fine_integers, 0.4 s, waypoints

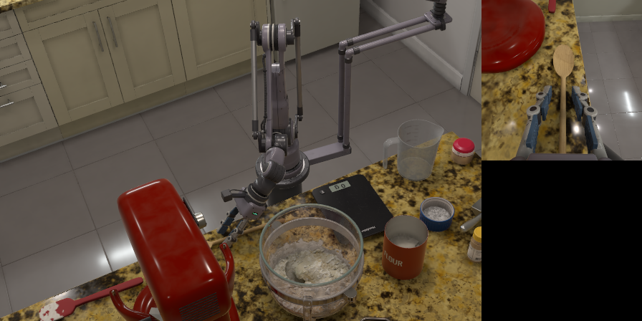R 233 -245 939, 4 -65 -76, -100 -6 0, 38. Camera 1372 -409 2345, -70 14 -70, 29 95 -9
23259,-24483,93942,18650,-17674,6968,3772

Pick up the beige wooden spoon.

23128,-24898,93165,18654,-17670,6960,3773
